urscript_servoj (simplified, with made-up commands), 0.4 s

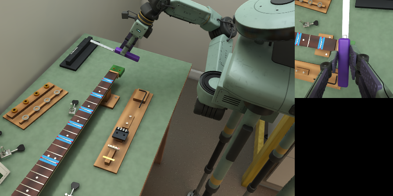R joints 85 106 -51 118 -61 87 34, 619 -65 1095, 40 24 -89, 23 -96 -15, 24. Torso joints 609. Base. Camera 235 775 1750, 21 -67 -71, -92 -38 9
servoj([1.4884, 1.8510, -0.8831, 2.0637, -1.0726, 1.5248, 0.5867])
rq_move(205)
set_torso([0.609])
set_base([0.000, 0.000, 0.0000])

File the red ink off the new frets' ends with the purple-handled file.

servoj([1.3615, 1.9282, -0.8223, 2.2483, -1.0583, 1.5352, 1.0245])
rq_move(255)
set_torso([0.608])
set_base([0.000, 0.000, -0.0001])
